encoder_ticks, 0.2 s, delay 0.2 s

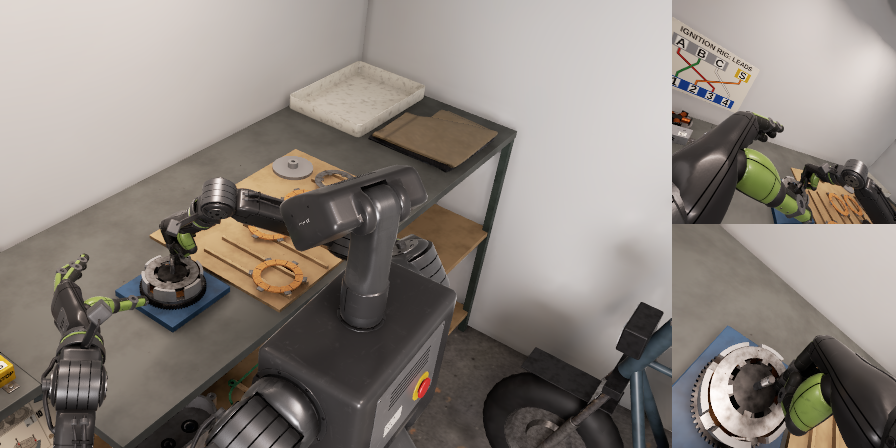R joints 55 38 -46 100 37 -88 45, 567 -208 74, 0 0 -100, 100 -7 0, 0, tips 21 44 80, 18 47 124, 6 44 75, -10 40 66, -22 39 60. L joints 23 46 -3 140 65 -50 80, 408 108 304, 16 -96 -24, -97 -10 -24, 96, tips 15 12 123, 21 -106 124, 4 -106 125, -13 -107 122, -28 -104 102. Torso joints 382. Base. Camera -335 732 1107, 40 -71 -58, -84 -54 9
2673,2477,1527,3191,2472,1046,2564,0,21,44,80,18,47,124,6,44,75,-10,40,66,-22,39,60,2308,2568,2019,3641,2782,1480,2961,96,15,12,123,21,-106,124,4,-106,125,-13,-107,122,-28,-104,102,382,0,0,2048

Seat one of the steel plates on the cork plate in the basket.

2680,2466,1523,3174,2467,1049,2560,0,21,44,80,17,49,125,6,44,75,-10,40,67,-22,39,60,2308,2568,2019,3641,2782,1480,2960,96,15,12,123,21,-106,124,4,-106,125,-13,-107,122,-28,-104,102,382,0,0,2048
